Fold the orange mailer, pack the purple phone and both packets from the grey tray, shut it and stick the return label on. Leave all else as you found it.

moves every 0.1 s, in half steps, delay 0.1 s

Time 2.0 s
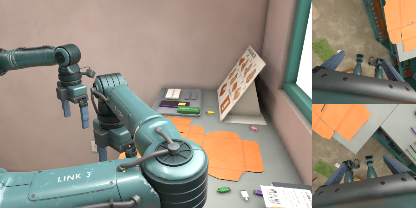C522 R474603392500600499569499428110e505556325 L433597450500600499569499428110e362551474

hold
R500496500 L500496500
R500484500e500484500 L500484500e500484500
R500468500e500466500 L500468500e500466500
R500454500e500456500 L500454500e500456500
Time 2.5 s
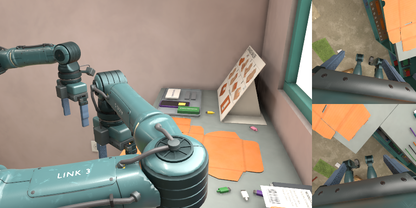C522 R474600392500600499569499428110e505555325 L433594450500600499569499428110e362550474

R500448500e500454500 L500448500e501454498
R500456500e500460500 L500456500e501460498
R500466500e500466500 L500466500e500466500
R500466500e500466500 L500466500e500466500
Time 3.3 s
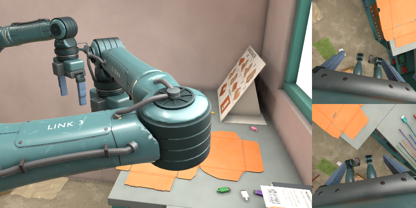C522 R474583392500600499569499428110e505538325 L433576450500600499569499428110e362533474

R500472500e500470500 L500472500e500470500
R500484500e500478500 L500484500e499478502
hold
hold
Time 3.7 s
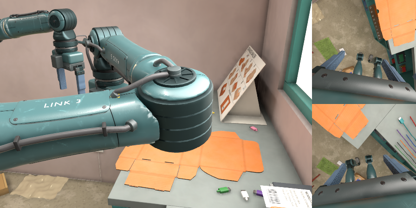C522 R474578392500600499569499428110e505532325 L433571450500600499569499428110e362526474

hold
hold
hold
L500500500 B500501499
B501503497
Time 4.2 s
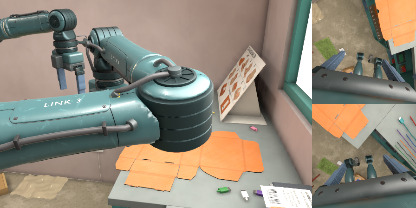C522 R474578392500600499569499428110e505532325 L433572450500600499569499428110e362526474

B502505495
B503507493
B504510490
B505512488
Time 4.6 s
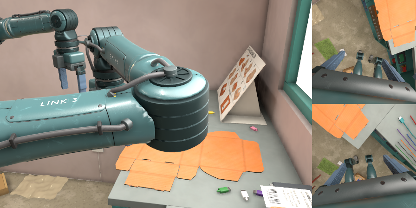C522 R473578393500600499568499427110e504531325 L434572452500600499568499426110e363526476

B505515486
B506517483
B507519481
B508521479
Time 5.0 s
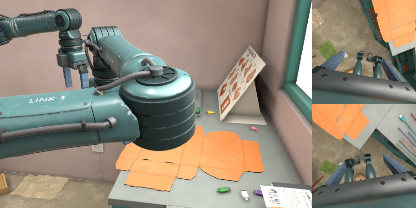C522 R472578395500600499564499423110e500531326 L436572456500600499564499423110e366526483

B509523477
B510524475
B510526473
B511528472
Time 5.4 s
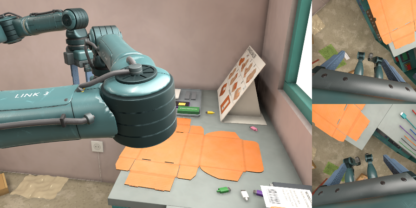C522 R472578399500600499559499419110e494531328 L440572462500600499558499419110e371526493

B512530470
B512531469
B513533467
B514534466
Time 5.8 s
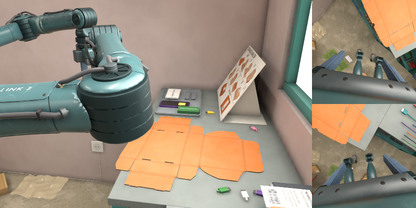C522 R471578403500600499551499414110e487531330 L445572469500600499551499414110e380526506

B514535465
B514535464
B515536462
B515538462
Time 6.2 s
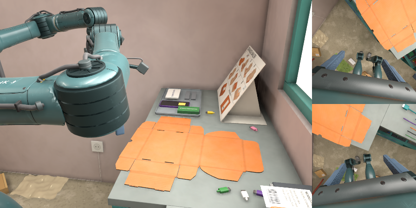C522 R470578409500600499541499409110e478531334 L452572477500600499541499409110e391526521

B515538462
B515538461
B516539461
B516539461
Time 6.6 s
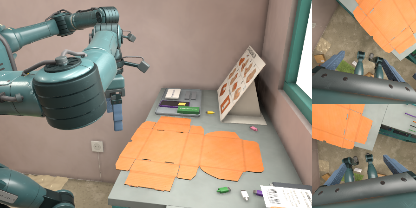C522 R470578414500600499529499404110e470531340 L460572484500600499529499404110e405526535

B516539460
B516539460
B515539461
B515538462
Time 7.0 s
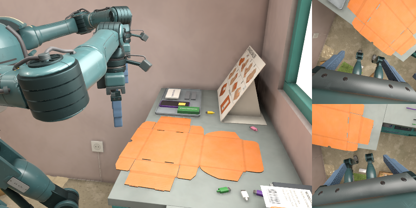C522 R472578420500600499518499402110e461531346 L470572491500600499517499402110e422526549

B515537462
B515536463
B514536464
B514535465
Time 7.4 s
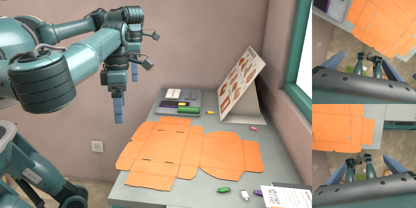C522 R473578426500600499506499400110e454531353 L480572496500600499506499400110e438526559

B514534466
B513533467
B512531468
B512529470
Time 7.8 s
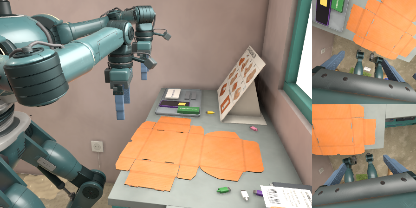C522 R475578431500600499495499400110e449531361 L489572500500600499495499400110e455526567

B511528472
B510527473
B510525475
B509523477
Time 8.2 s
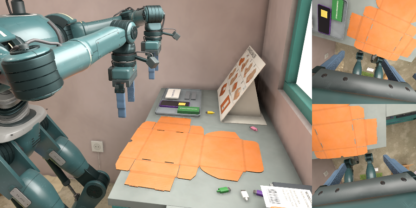C522 R477578435500600499487499401110e445531367 L497572502500600499487499401110e469526572

B508521479
B507519481
B506516483
B505514485
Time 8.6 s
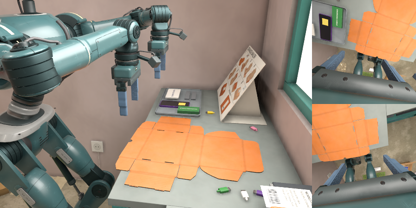C522 R479578437500600499481499402110e442531372 L503572504500600499481499402110e480526575

B505512488
B504510490
B503508493
B502506495
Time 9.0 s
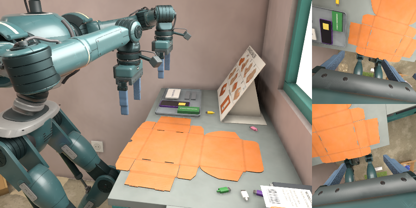C522 R480578438500600499477499403110e441531375 L507572504500600499477499403110e487526576

hold
hold
hold
hold
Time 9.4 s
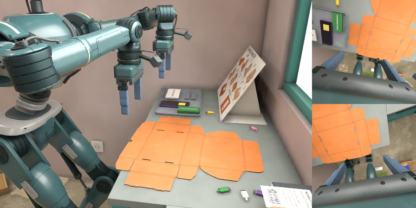C522 R480578439500600499477499403110e440531376 L507572504500600499476499403110e488526577

hold
R531524486503500500486 L527530500497500500486
R561546468504500498473 L553558499497500500472
R573556462504500498500 L563570499496500502500
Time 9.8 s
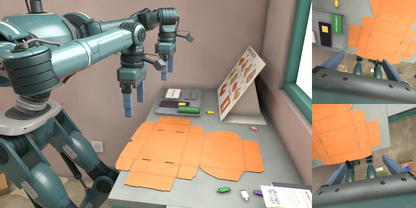C522 R484581437500600501476501403100e440533376 L511576504499600498477498403110e488528577

R574556465504500498474 L560568500494502501460
R572556467504500498500 L560568503496502499460
R571554465504500498478 L563568499496500499460
R572554464505502496500 L563568499494500501460
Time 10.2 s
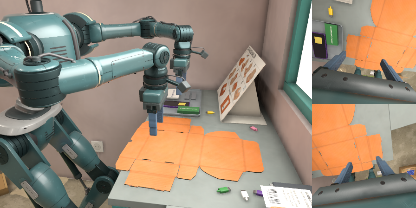C522 R500594429500600504476504403065e443539378 L525591504499600495476495403098e490536574

R571556465505502496485 L560568500494500501460e509528472
R564562468504500498500 L553572499497500500462e508528469
R555572473504500498500 L543578500498500499470e505532474
R535584484 L526586499
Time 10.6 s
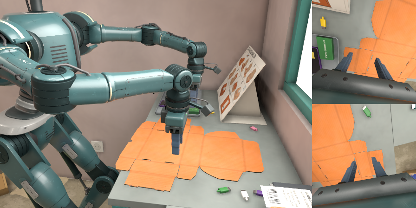C522 R515607421501600508476508403046e447545382 L537607504497600492476492403062e492542568

R516582495 L510580500498500499500
R503554500 L500550500
L500516500
R500500500
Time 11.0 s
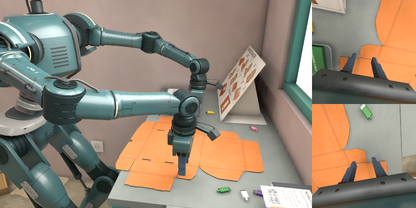C522 R518621420501600509476509403046e449553387 L539621504497600492476491403045e492550564

hold
R500504500 L500502500
R502514501 L502514501
R506526502500498500500 L500528503500498500500
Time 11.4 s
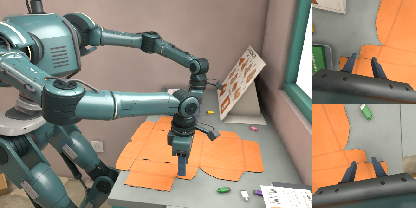C522 R518622420502600508476509403046e449553386 L539621504498600492476491403045e492551564

R506532502 L500534503
R502534501 L502532501
R500532500 L500530500
R501526498 L500526500
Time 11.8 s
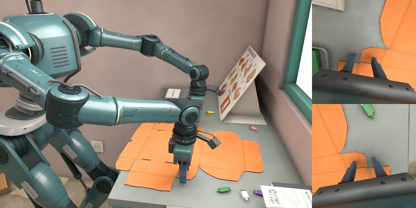C522 R519629420502600509476509403046e450556389 L539629505498600492477491403045e492554563

R500514500 L500514500
L500510500
hold
hold
R502510507 L497508488
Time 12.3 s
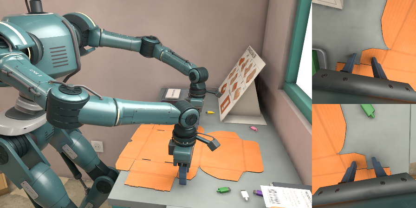C522 R519629420502600508476508403046e450557389 L539630504498600492477492403045e491555562

R503508512 L495508476499502502500
R505506516 L493506470
R506506519504500498500 L493506470
R504506518 L492506477
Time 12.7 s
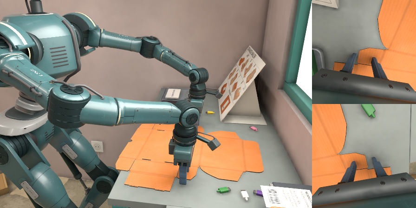C522 R519629421501600507476507403046e451557390 L539630502498600493476493403046e492555560

R502504517 L495504484
R502496514 L497496488e501492498
R502488511 L497488490
R503478510 L496478489
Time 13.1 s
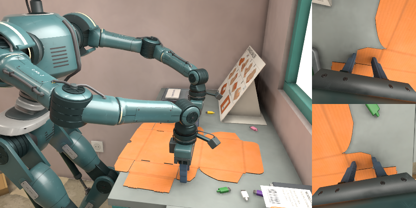C522 R519629423502600507476507403046e451557391 L538630499498600493476493403046e492555559

R503472512504500498497 L497472488
R504468515507500498500 L496468485494500501497
R504466521511500498497 L494466481489500502500
R505464526521500496500 L492464474479502504500
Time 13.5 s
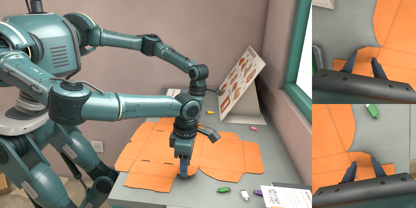C522 R520624423502600508475508403044e451555390 L538625499498600492476492403044e493552560

R507464530528498493496 L492466471472502507495
R508470533533498492500 L490470467466502509500
R508476536537498490496 L489478464463502510496
R508484536537500490500 L489486464463502510500
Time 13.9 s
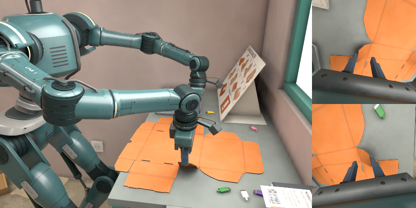C522 R521616427506597524476525406039e448554386 L537616495494597475477475406040e492552565

R508492536533500492497 L489494462466502509497
R508502539526500495500 L489502462475500506500
R510510540515500496497 L488512459486500505497e501510488
R509522542503500500500 L488524456498500503500
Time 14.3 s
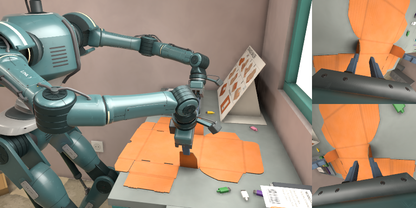C522 R522611434512588546479547415033e446557384 L535611488490588454478453414033e490555568

R510534540495500504500 L489536462507500500500
R508546536488500506500 L491548468514500498500
R509534534485500504495 L495532466514500495495
R507528528486500502500 L492526471512500497500
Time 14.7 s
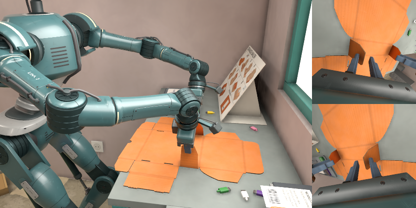C522 R525616443510589544478545413030e450559390 L533617480489590457478456413030e491556561

R506532525490500503500 L494530475510500497500
R504530518 L496532482
R502524511498500499500 L497526490
R501518506 L498518493
